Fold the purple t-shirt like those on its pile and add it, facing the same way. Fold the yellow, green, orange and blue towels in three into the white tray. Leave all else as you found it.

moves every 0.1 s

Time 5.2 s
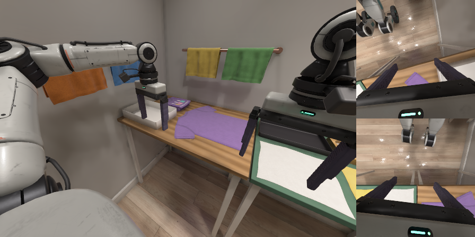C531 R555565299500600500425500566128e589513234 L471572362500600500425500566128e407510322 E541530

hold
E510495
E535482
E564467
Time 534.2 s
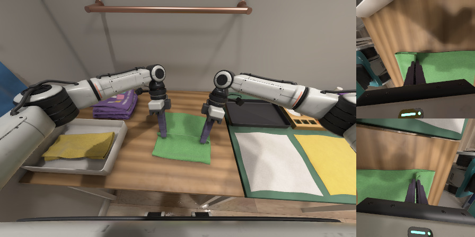C551 R524620316480590461487458410004e593550293 L481620324507589456514543589002e422550301 E500550

R501505504498500500500 L501506505498500500500
R500502501
hold
hold
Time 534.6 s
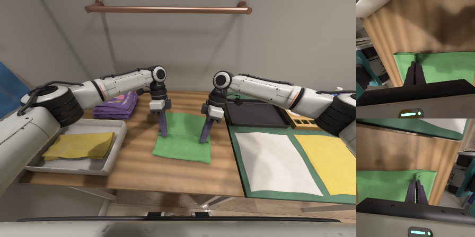C551 R524621317480589460487457411004e592551293 L481621325508589455514544589002e424551302 E500550

R500500500499500500500
R501500500499500500521 L500500500500500501522
R500499500 L500499500
R500498500500500500536 L500498500500500500537
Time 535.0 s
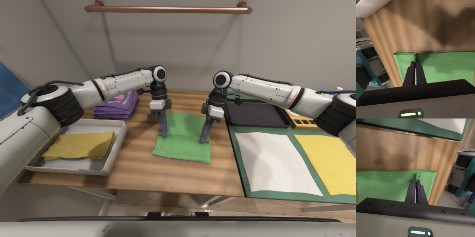C551 R524621317480589459487456411007e591551293 L481621325507589455513544589015e424551302 E500550

R500497500 L500497500
Le500495501
R500500499502500499500 L500500500502500500500
R501501499505500498500 L500502499505500500500
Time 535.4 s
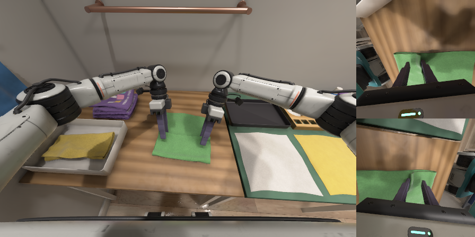C551 R524621317481590461486459410040e592551293 L481621325507590457513541590039e423550302 E500550

R501501499507500498500 L499501499507500499500
R501500499507500499500 L499499499508500499500
R501499500508500499500 L500499500508500500500
R501499500508500498500 L500500500508500500500
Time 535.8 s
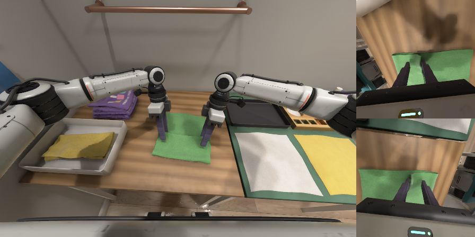C551 R524621317483595473485470406040e596549291 L481621325508595469514530594039e417549301 E500550

R502500501508500498500 L500500501508500499500
R502501503508499498500 L499501504508501499500
R503502506508499498500e505493498 L500502506509501500500
R503502508508500498500 L500502509509500500500
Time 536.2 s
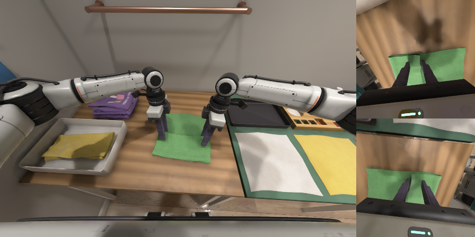C551 R526621319486598485485483403040e598547290 L481621327508598482515517598039e412547300 E500550

R503501510507500498500 L501501511507500500500
R504501512506500498500 L501501513505500500500
R504501515504500498500 L501501516504500500500
R504500517503500499500 L501501518503500500500
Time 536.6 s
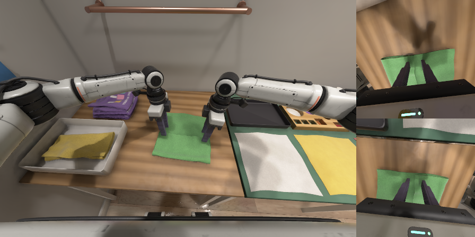C551 R527622324489599492485491402040e598546290 L481622332508599489515510598039e412547300 E500550

R504500519503500499500 L501500519503500500500
R504500519503500499500 L502500519504500500500
R503498518503500499500 L502498518504500501500
R502496517502500498500 L503495517
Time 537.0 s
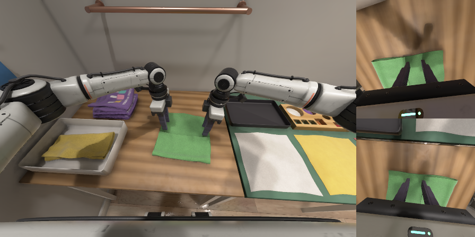C551 R529621333491600497485495401040e596546291 L482621341507600494515505599039e416547301 E500550

R502493517502500498500 L503493517502500500500e509492503
R502492516502500499500 L502492516503500500500
R502493516502500499500 L501493515502500501500
R502496516502500499500 L502496516501500501500
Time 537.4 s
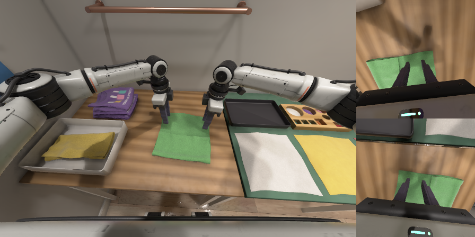C551 R530618340493600499485498401040e593544294 L483618349507600497515502599039e421544302 E500550

R503497517 L502498517502500501500
R503498517501500499500 L502498517
R502499515 L501499516
R502499514501500499500 L501500514501500501500
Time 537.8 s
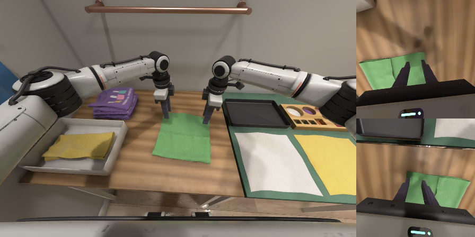C551 R531618347494600500485499401040e590544295 L484618356506600498515501599039e427544303 E500550

R501501512 L501501512
R501503510 L501502510
R501507507e497499501 L501507507501500500500
R501510505 L501510505
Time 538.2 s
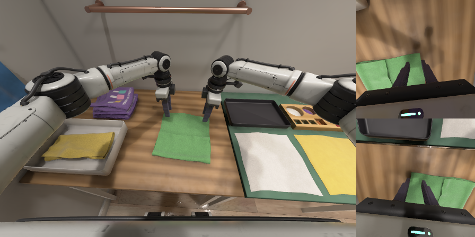C551 R531620351495600500485500401040e587544297 L484620360505600499515500599039e432544304 E500550

R501507503 L500507503
L500503501
hold
L500500500
L500500500
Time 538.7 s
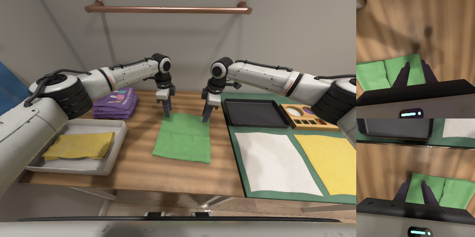C551 R532621351495600501485500401040e586544297 L484621360505600499515500599039e433545303 E500550

R500502499 L500502499
R499505498 L500504498
R499507497 L500506498
R499507497 L500507497
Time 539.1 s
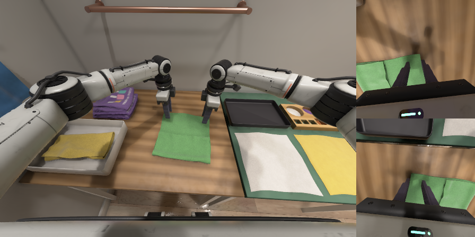C551 R531623351495600501485500401040e586545297 L484623359505600499515500599039e432546303 E500550

R500506497 L500507497
R500505497 L500505498
R500503498 L500503499
hold
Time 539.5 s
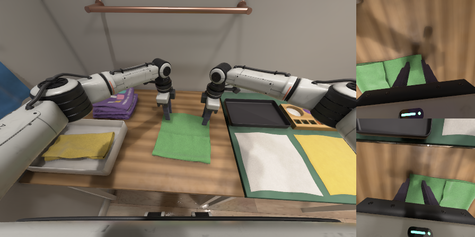C551 R531625350495600501485500401040e587546296 L484625359505600499515500599039e432547303 E500550

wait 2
R499501500 L500502500
R499502500
R500503500 L500503500
hold
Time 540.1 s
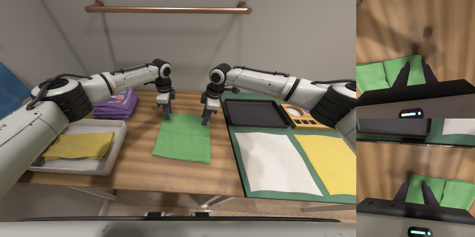C550 R531625350495600501485500401040e587547296 L484625359505600499515500599039e432548303 E500550

R500503500 L500503500
L500504500
R500503500
R500504500
L500505500
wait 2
R500504500500500500494 L500504499500500500495
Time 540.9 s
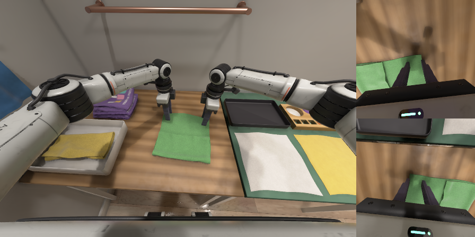C550 R531625350495600501485500401040e587547297 L484625359505600500515500599039e432548303 E500550

R500505499
R500504498500500500490 L500505498500500500490
R499504498500500500490 L500505498
R500505498500500500497 L499504497499500500497
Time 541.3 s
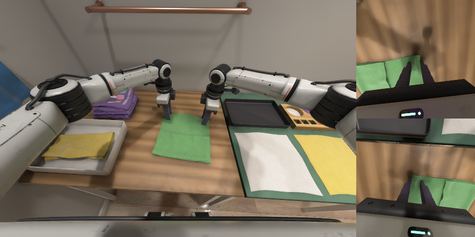C550 R531625349495600501485500401028e587547296 L484625358505600500515499599027e431548303 E500550

R500505498 L499505497
R500504497499500500495 L500505497500500500496
R500505497
R500505497500500500497 L499505497499500500496
